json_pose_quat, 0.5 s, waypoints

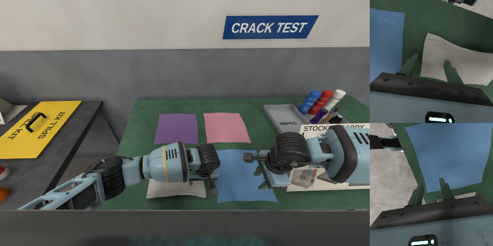R 307 -278 122, 2 0 -100, 100 1 2, 39. L 338 -64 22, 0 5 -100, -5 100 5, 66. Base. Head 0 46. Camera 98 0 640, 70 0 -72, 0 -100 0
{"right": {"position": [0.307, -0.278, 0.122], "rotation": [0.004, 0.704, 0.710, 0.006], "gripper": 0.039}, "left": {"position": [0.338, -0.064, 0.022], "rotation": [0.001, -0.024, 0.999, 0.024], "gripper": 0.066}, "base": [0.000, 0.000, 0.000], "head": [0.002, 0.799]}

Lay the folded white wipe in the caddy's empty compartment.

{"left": {"position": [0.338, -0.064, 0.010], "rotation": [0.001, -0.023, 0.999, 0.024]}, "head": [0.000, 0.799]}
